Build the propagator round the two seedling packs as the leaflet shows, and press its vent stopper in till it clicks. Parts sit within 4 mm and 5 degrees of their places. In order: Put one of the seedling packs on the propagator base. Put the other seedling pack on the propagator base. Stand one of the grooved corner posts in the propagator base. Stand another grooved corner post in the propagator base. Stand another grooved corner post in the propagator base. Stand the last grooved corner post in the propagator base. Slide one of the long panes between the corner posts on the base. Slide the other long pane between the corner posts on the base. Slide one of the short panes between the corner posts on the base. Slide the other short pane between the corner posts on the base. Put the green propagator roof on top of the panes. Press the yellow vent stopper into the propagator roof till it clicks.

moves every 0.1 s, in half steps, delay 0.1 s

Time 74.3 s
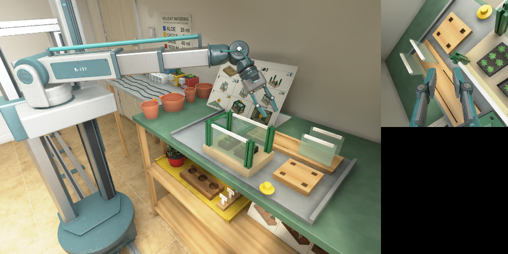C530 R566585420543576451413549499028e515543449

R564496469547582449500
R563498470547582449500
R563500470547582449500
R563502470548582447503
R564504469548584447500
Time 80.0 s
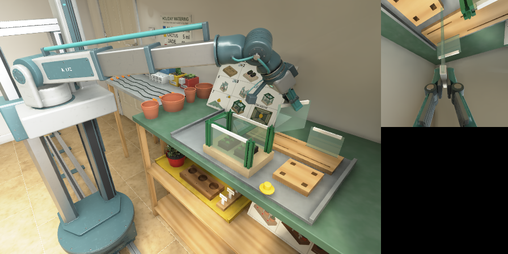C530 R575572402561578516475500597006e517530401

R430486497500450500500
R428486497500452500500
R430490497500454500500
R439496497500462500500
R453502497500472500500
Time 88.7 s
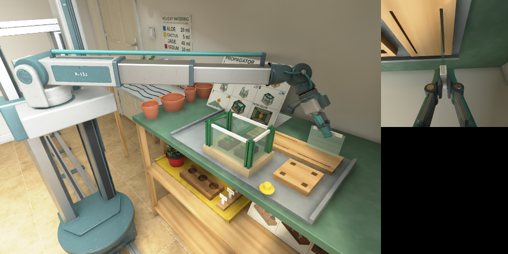C530 R616604414542578454574500567006e568559442

R465390508500466500500
R446390512500456500500
R428404516500452500500
R414420521500450500500
R406438524500450500500
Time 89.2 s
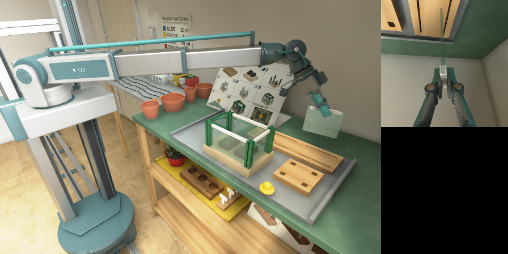C530 R609583415551578465557500582006e555540438

R402450524500450500500
R400462523500450500500
R400470523500450500500
R400476523501450498500
R398480522501450498500
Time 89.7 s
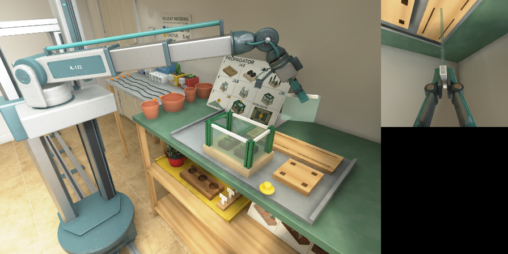C530 R589573420560578485524500597006e530531432

R398484522500450500500
R397486524500450500500
R397486524500450500500
R395484525502450501500
R393484524502450501500
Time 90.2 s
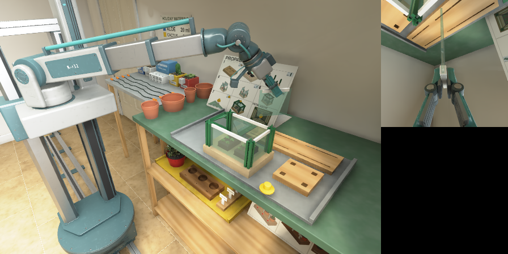C530 R567569425562578507489500599006e508529426

R390486525500450500500
R385488527500450500500
R381490527500450500500
R378494528502452501500
R381502525502454501500
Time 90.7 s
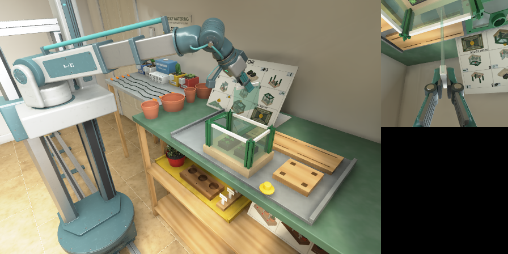C530 R544566431556578528455500589006e489527421

R401514521502462501500
R429522515500472500500
R461520508499484502500
hold
R495502502
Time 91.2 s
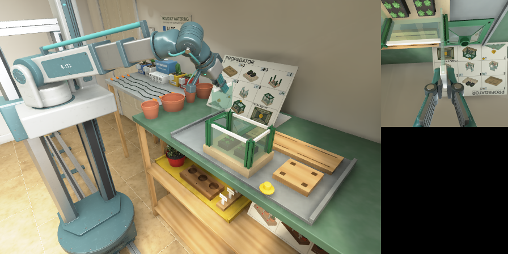C530 R525569435547578542434499575006e475529418

R497500501
hold
hold
R500514500
R501528498
R501542498
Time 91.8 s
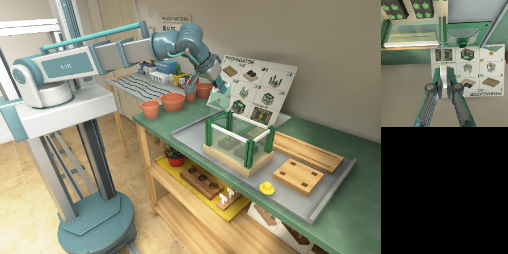C530 R525570435546578542433499575006e475529418

R500548500
R500556500
R500564500
R500580500
R500590500
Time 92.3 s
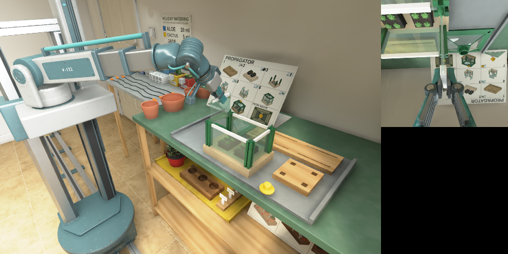C530 R525580435546578542433499574006e475538418

R498588499
R498574499
R498556499
R500542500
R500526500
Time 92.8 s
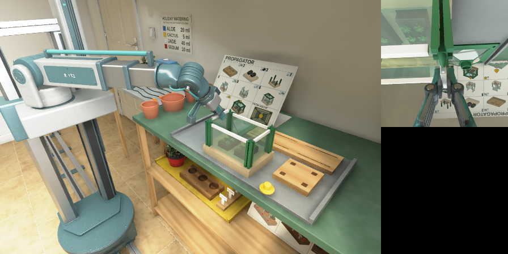C530 R525596435546578542433499574006e475552418

hold
hold
hold
R500502500500500500519
hold
hold
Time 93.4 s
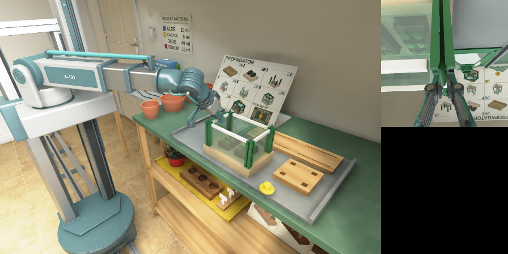C530 R525600435546578542433499575006e475555418

hold
hold
hold
R500490500
R500472500
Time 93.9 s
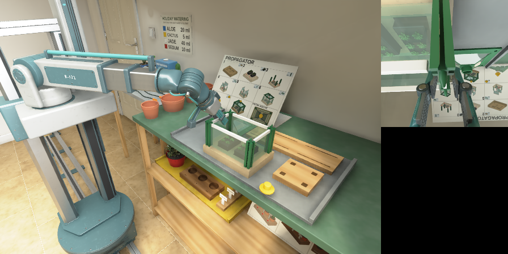C530 R525600435546578542433499575025e475555418

R503452508491494496505
R507436521477482487500
R516438541461470479510
R526454557449460473500
R531474570440454473506
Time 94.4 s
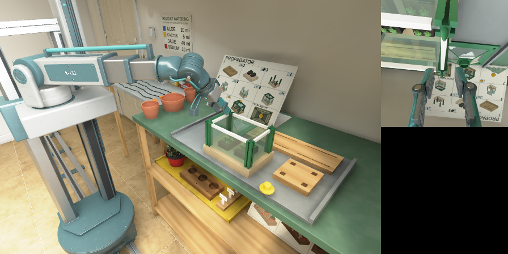C530 R526590439548580536426515566036e475546423

R533490574437450474500
R532498573435450478507
R531504570434448480500
R529506569433448483507
R528510567434448486500
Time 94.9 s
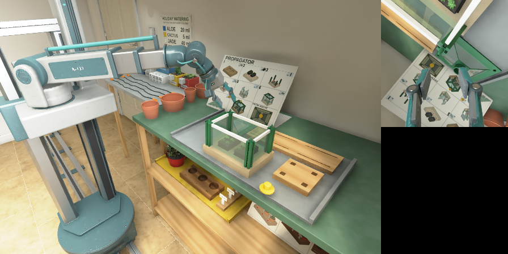C530 R533588453552584516415549521049e478542444

R526512566434448490507
R527516564432448494500
R527522564433448497505
R527530564431448500500
R524538560432450503500
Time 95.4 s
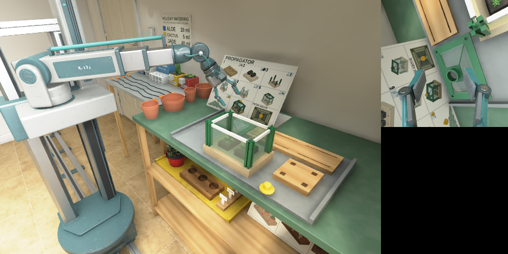C530 R539591467555583495421550464064e482544466

R524546556430450506500
R521556548433452510500
R517566539436454513500
R511568528445460513500
R506560516455468511500
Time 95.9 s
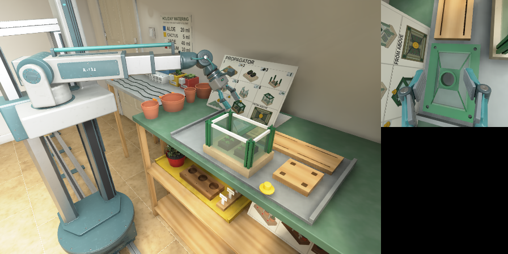C530 R543602477555579475440517422064e487555485

R503544508469478509500
hold
R500510500
hold
hold
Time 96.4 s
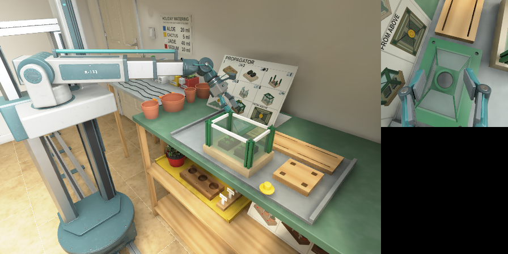C530 R544609479555577468450500414064e488563491

hold
R499514502
R499526502
R499536502
R500536500
R500524500
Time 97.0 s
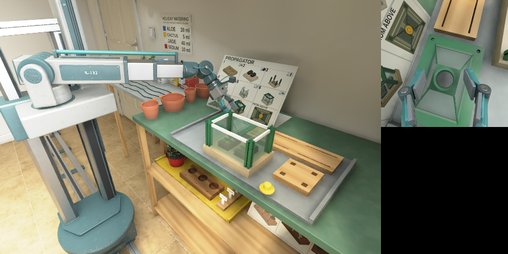C530 R543613479555577468449500414064e488566491

R500512500
hold
R500502500500500500460
R500500500500500500460
R500500500500500500460
hold
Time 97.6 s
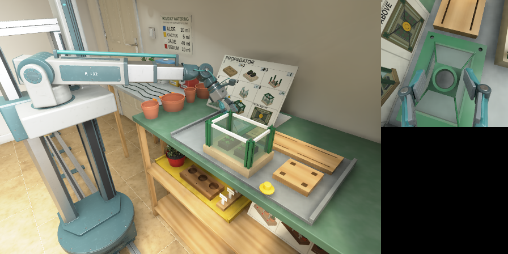C530 R544616479555577468449500414064e488569491

R500500500500500500460
R500500500500500500460
R500500500500500500490
R500500500500500500490
R500500500500500500490
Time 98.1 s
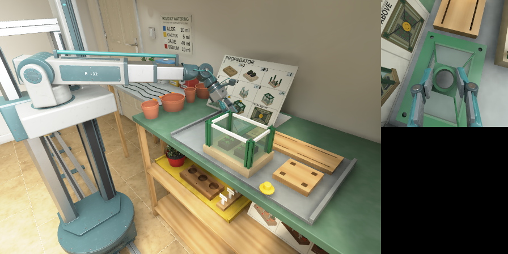C530 R544616479555577468449500414038e488569491

hold
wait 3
R500482500
R500460500
R499426497
R499398497
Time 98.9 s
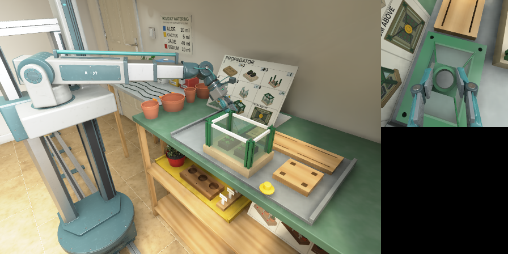C530 R544612479555577468449500414038e488567491

R499378493
R499368488
R498368477
R498372463
R496390438
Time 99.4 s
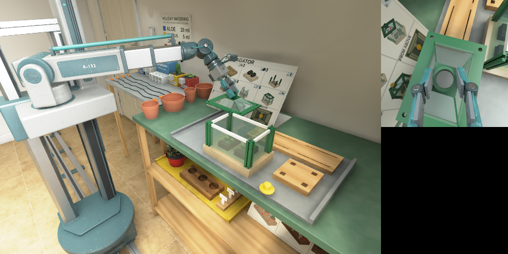C530 R543587476555577468450500414038e488546489

R496412412
R493434390
R491450376
R491456371
R492460370
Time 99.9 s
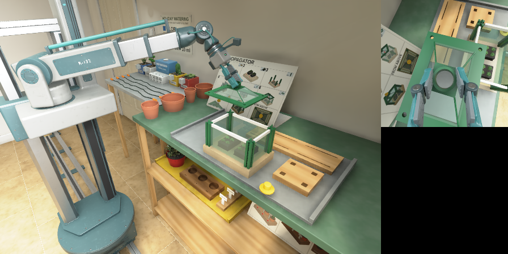C530 R542571456555577468450500414038e487531474

R492460370
R490462369
R490472369
R491492376
R494530402
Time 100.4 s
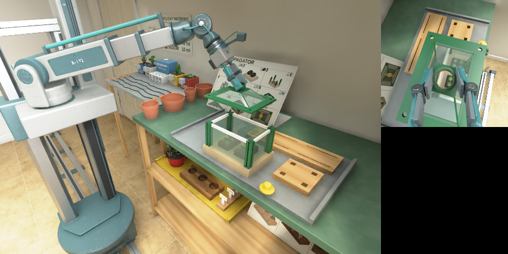C530 R540564429555577468450500414038e485525451

R495566431
R498578463
R497568483
R498542495
R498520499
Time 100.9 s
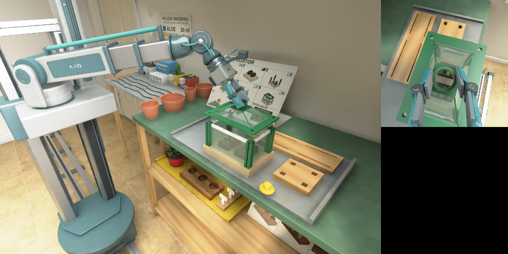C530 R540575418555577468450500414038e484534439

hold
hold
hold
R500512500
R500524500
R500532500
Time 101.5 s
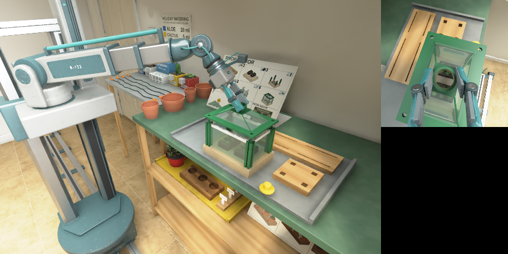C530 R539577418555577468449500414038e484536439

R500532500
R498522499
hold
hold
R500502500
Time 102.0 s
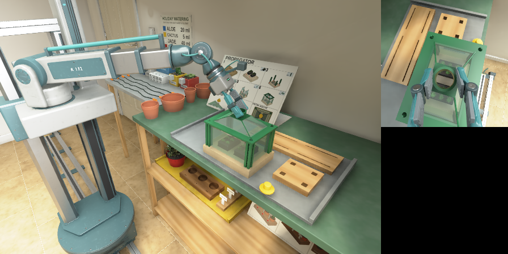C530 R539583417555577468449500414038e483541439

hold
hold
R500502500500500500520
hold
hold
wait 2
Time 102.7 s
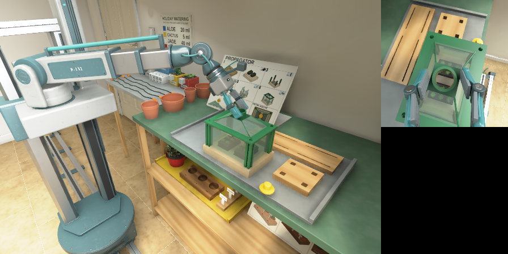C530 R539583417555577468450500414058e483541439

hold
R500488500
R500468500
R500440500512512494500
R500414500529534485500
R503396499547556476497
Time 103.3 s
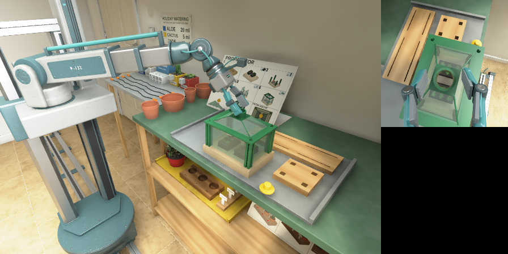C530 R539579418555577468448501414058e483537439

R501388498559572470500
R502390496564578469500
R503392495567580468500
R503398493567582468500
R505400489568582469500
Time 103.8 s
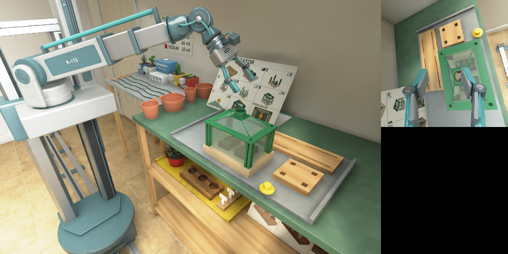C530 R539556417556578472421541456055e484518437

R506406483569582471500
R508412475569582471497
R512434461568582473500
R517468446570582474500
R520502434570582474500
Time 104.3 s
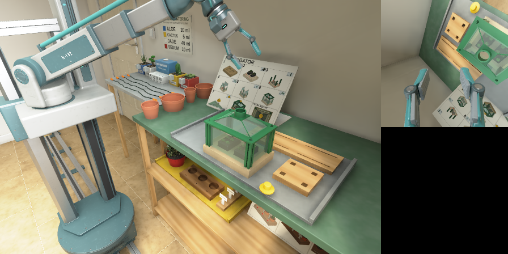C530 R541537413558578477428562530052e485502431

R521526428569582476500
R521538428571582477500
R520542430570582478500
R520542430572582479497
R520542430571582481500
